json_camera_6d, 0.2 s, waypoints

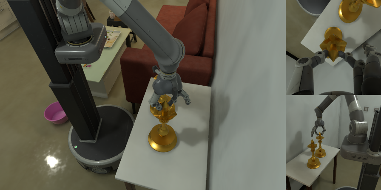R 97 42 827, 4 67 74, 90 -34 26, 27, tips 0 -26 175, 30 97 175, 0 24 177, -30 98 175. Base. Camera 1672, -4 -67 -74
{"arm": {"position": [0.097, 0.042, 0.827], "rotation": [-0.427, -0.663, 0.615, 0.904, -0.340, 0.261], "gripper": 0.027, "thumb": [0.000, -0.026, 0.175], "index": [0.030, 0.097, 0.175], "middle": [0.000, 0.024, 0.177], "ring": [-0.030, 0.098, 0.175]}, "base": [0.000, 0.000, 0.000]}

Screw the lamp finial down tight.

{"arm": {"position": [0.098, 0.042, 0.825], "rotation": [0.021, -0.746, 0.666, 0.999, -0.008, -0.040], "gripper": 0.013, "thumb": [0.000, -0.007, 0.168], "index": [0.030, 0.094, 0.176], "middle": [0.000, -0.006, 0.165], "ring": [-0.030, 0.095, 0.177]}, "base": [0.000, 0.000, 0.000]}
